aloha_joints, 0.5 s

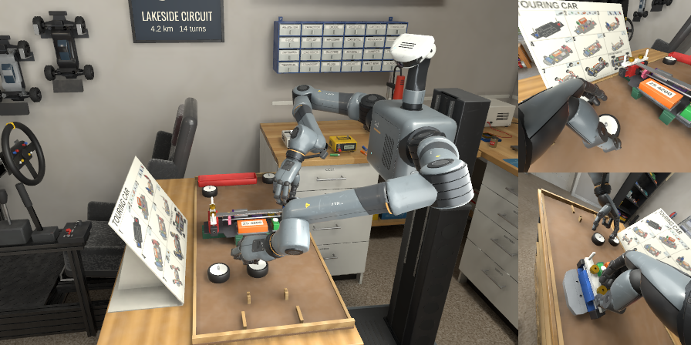R joints 78 60 -86 135 48 -53 60, 450 29 113, 0 0 -100, 69 73 0, 23, tips 17 28 123, 25 66 124, 6 68 124, -13 40 66. L joints 68 88 -85 103 135 -26 -3, 579 266 71, -13 -56 -82, -98 22 0, 78, tips 17 1 123, 28 -94 125, 6 -94 125, -13 -40 66. Torso joints 655. Base. Camera 670 1166 737, -10 -91 -41, -99 10 1
[1.187, 1.539, -1.486, 1.797, 2.360, -0.454, -0.049, 0.81, 0.017, 0.001, 0.123, 0.028, -0.094, 0.125, 0.006, -0.094, 0.125, -0.013, -0.040, 0.066, 1.363, 1.045, -1.495, 2.354, 0.845, -0.924, 1.039, 0.24, 0.017, 0.028, 0.123, 0.025, 0.066, 0.124, 0.006, 0.068, 0.124, -0.013, 0.040, 0.066, 0.655, 0.000, 0.000, 0.000]

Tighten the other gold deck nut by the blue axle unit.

[1.184, 1.535, -1.483, 1.790, 2.365, -0.457, -0.055, 0.81, 0.017, 0.000, 0.124, 0.028, -0.094, 0.125, 0.006, -0.094, 0.125, -0.013, -0.040, 0.066, 1.364, 1.041, -1.495, 2.349, 0.847, -0.924, 1.037, 0.00, 0.019, 0.054, 0.115, 0.024, 0.054, 0.121, 0.006, 0.056, 0.120, -0.013, 0.040, 0.062, 0.655, 0.000, 0.000, -0.001]
